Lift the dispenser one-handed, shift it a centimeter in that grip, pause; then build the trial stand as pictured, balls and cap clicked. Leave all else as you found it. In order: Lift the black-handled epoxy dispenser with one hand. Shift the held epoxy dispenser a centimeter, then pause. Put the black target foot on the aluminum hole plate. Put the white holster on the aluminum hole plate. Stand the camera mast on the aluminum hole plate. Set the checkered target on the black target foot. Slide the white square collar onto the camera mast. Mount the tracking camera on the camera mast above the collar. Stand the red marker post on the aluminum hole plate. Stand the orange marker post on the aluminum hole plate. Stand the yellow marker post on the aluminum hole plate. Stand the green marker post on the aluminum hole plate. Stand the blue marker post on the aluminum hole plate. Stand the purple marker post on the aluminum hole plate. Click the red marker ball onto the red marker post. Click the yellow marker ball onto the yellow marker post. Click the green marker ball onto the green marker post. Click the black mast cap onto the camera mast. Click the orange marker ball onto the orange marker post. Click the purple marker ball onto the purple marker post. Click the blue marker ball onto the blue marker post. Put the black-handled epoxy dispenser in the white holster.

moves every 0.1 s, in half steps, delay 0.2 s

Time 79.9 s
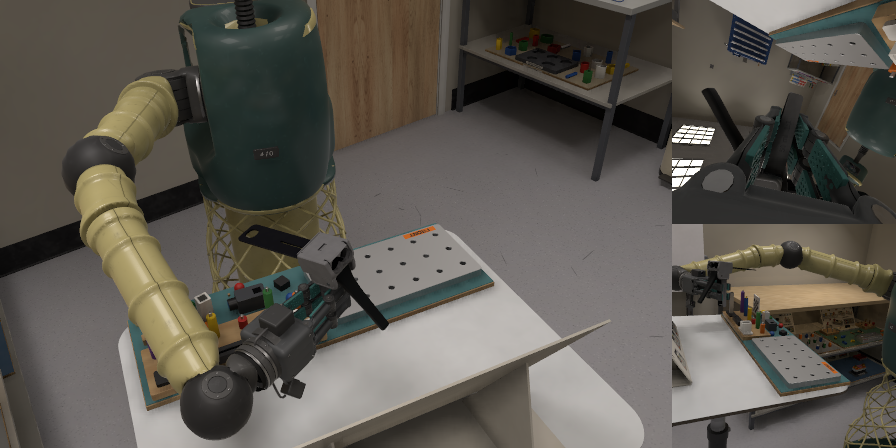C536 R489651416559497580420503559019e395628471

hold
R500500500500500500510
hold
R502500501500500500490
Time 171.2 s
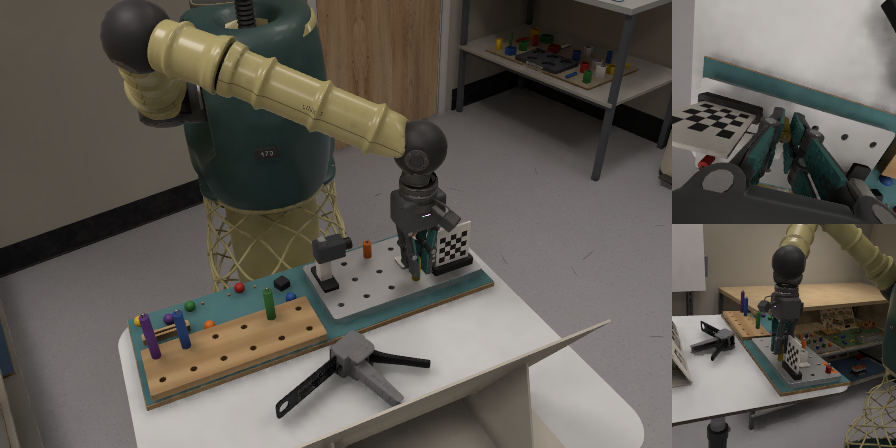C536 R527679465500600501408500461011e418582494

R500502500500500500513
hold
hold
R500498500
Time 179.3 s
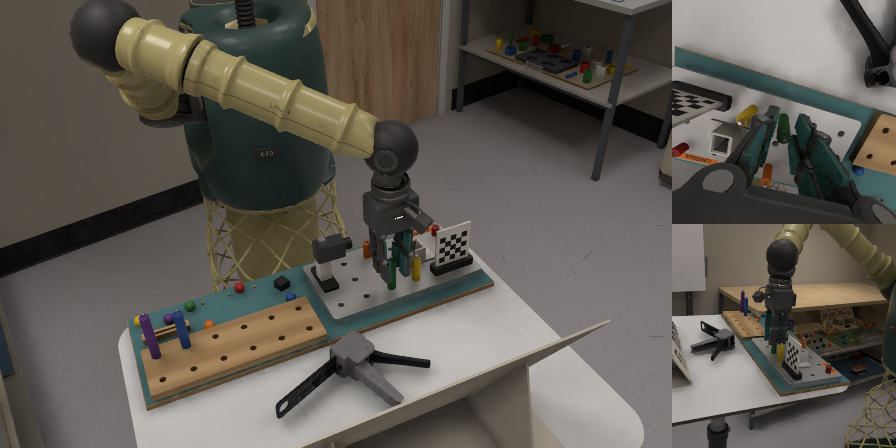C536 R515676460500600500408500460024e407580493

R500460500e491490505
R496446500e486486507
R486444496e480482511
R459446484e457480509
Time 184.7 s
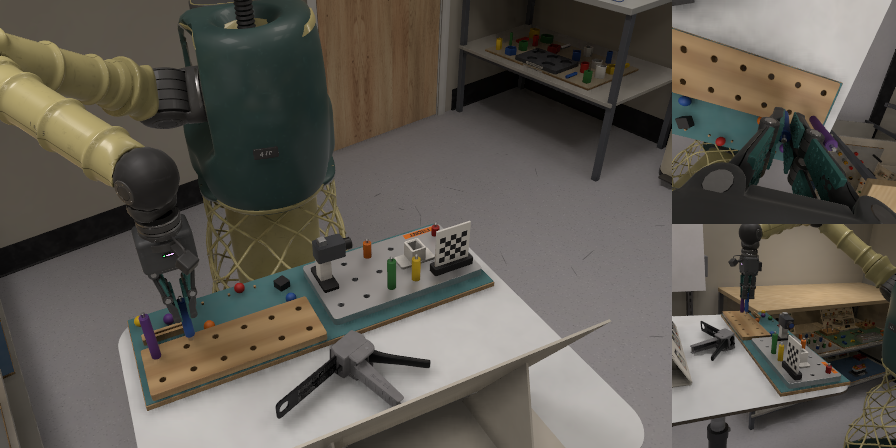C536 R434664432500600500408500460011e340582501

R593490532e566482485
R595494533e567484486
R596496531e569486487
R595496533e570488489
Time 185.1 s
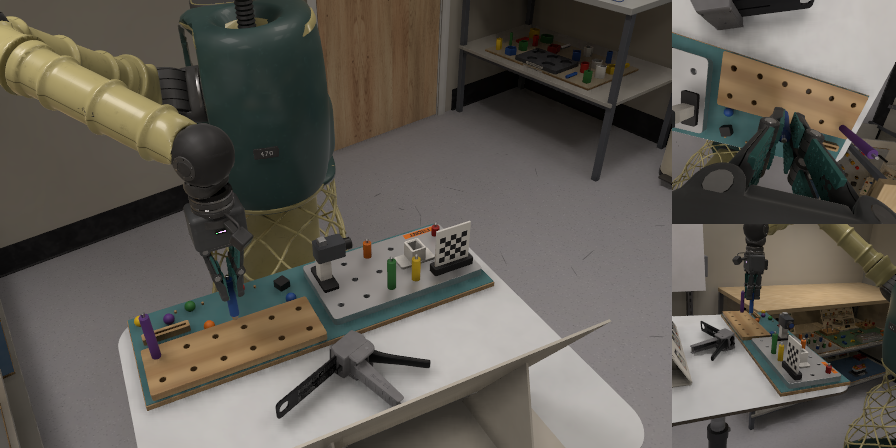C536 R454661439499600500408499460011e354578498

R595496533e572490490
R595496533e574492491
R595498533e575492493
R595498533501500498500e577494494
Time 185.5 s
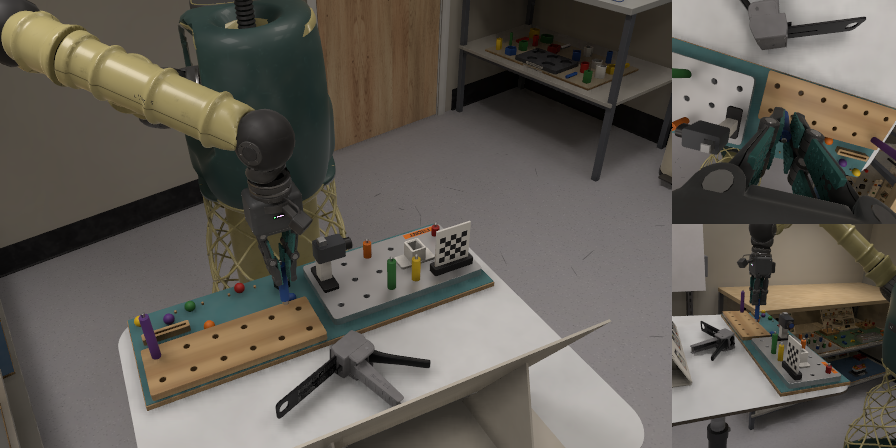C536 R474661445499600500408499460011e370576496

R593500532e576496496
R591504531e576500496
R579514528e568504495
R563524521e555508494
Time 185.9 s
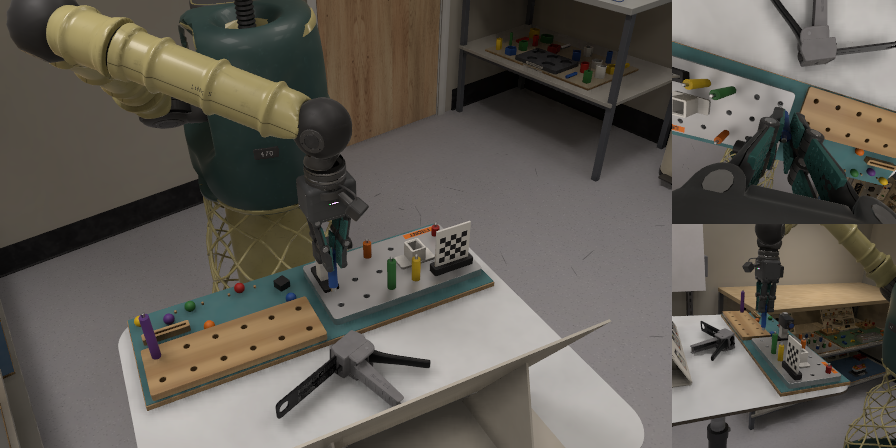C536 R495661452499600501408500460011e387575495

R536528512e534512493
R515528506
R503516503
hold
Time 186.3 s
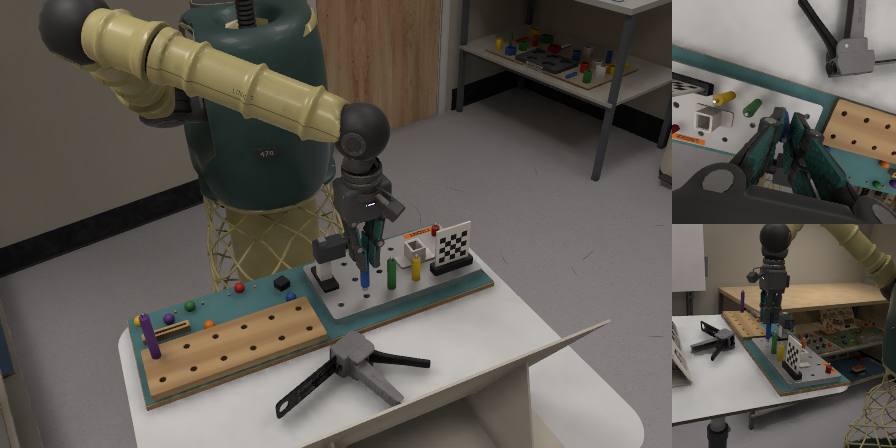C536 R504667455500600501408500460011e395577494

hold
hold
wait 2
R498498499
hold
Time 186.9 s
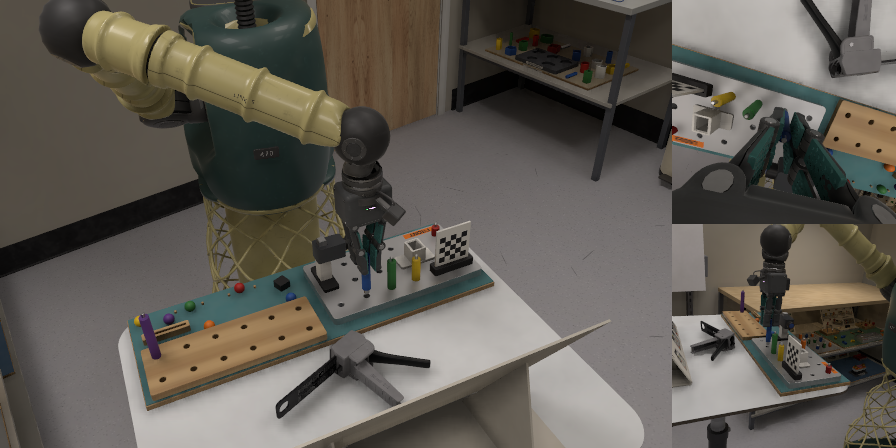C536 R504667455500600500408500460011e395577494

hold
hold
R502506501
R502512501
R502514501
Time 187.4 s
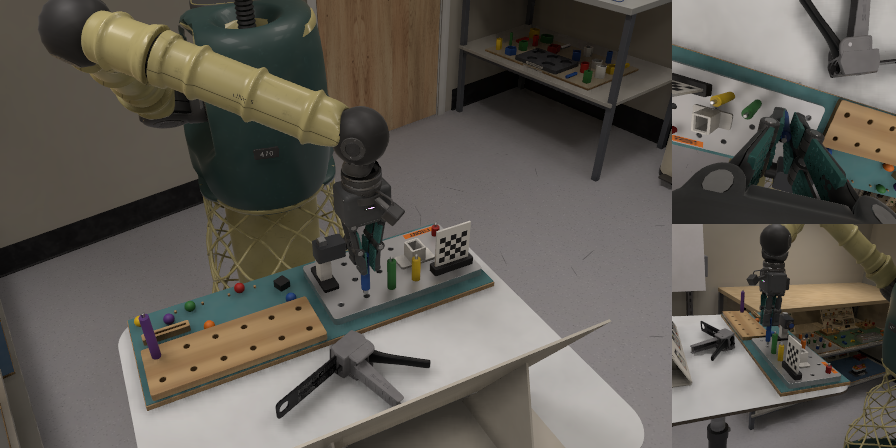C536 R504667455500600500408500460011e395577494

R500514500
R500516500
R499516502
R501512503
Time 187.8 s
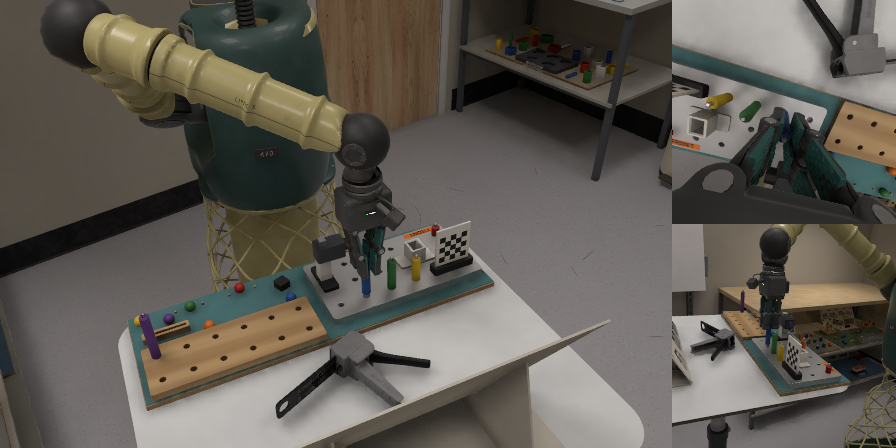C536 R504670455500600500408500460011e396578493

hold
R500504500
R500504500
R500504500500500500513
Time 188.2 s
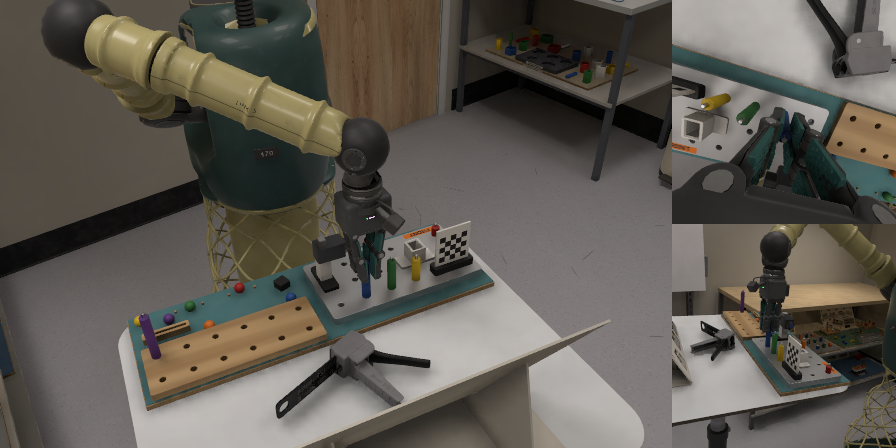C536 R504672455500600500408500460011e396578493

hold
hold
hold
hold
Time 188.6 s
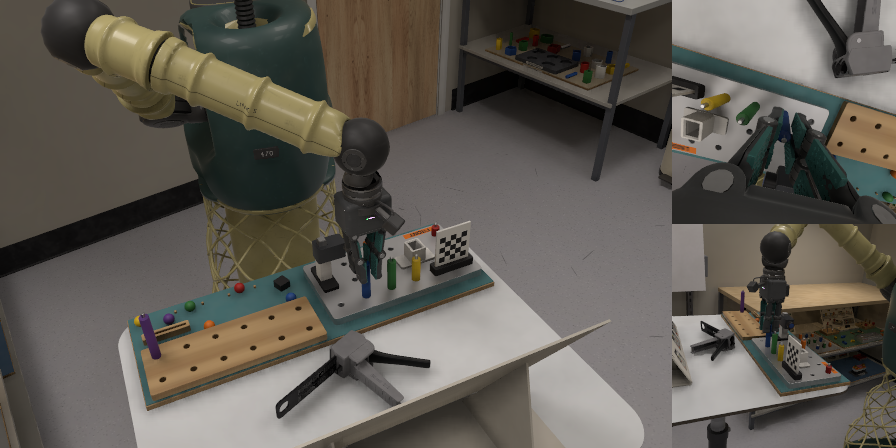C536 R504672455500600500408500460024e396578493

hold
R500480500e496498500
R500460500e493492506
R496446498e491484511
R486442496e484482512
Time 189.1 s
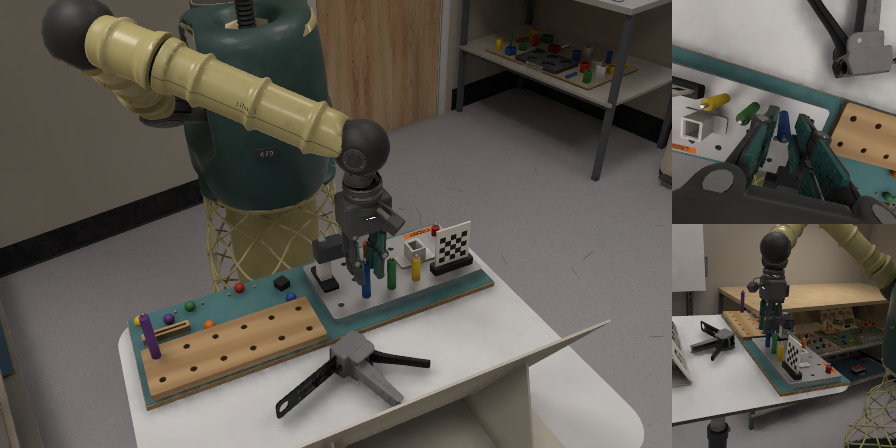C536 R504670455500600500408500460024e395577493

R458444486e460482511
R426454474502500501506e434486511
R405468467e421492507
R398482464e414500506
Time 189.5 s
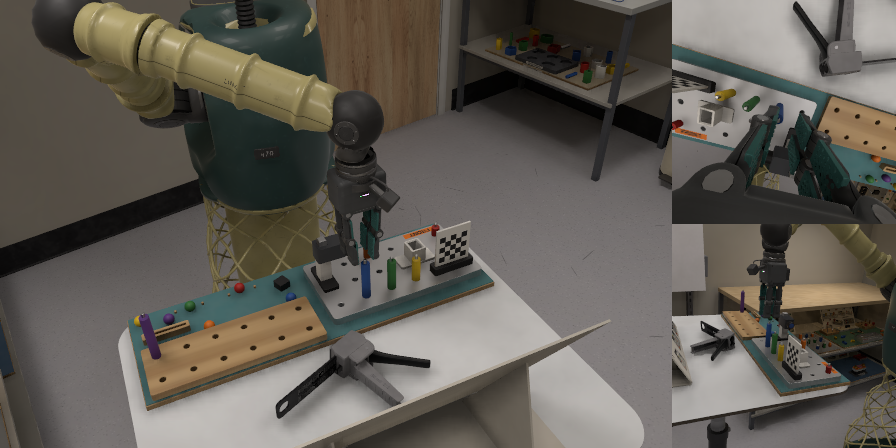C536 R498658453500600500408500460024e387574496

R400494465e416504507
R398498464e418508508
R398496464e420508509
R396496463e421510511
